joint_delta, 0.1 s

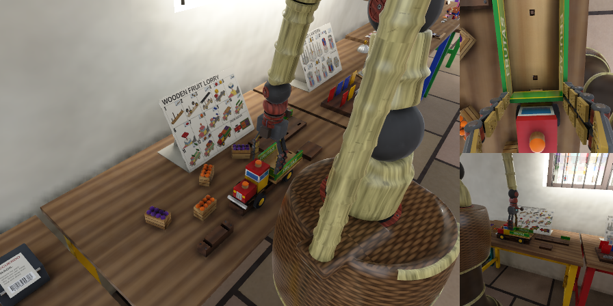R joints 9 15 47 107 1 11 -117, 423 -64 130, 0 0 -100, -96 -28 0, 87. Torso joints 387. Base. Camera -237 570 871, 64 -46 -62, -55 -83 4

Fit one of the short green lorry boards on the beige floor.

R500505502497500495500491 B500500500
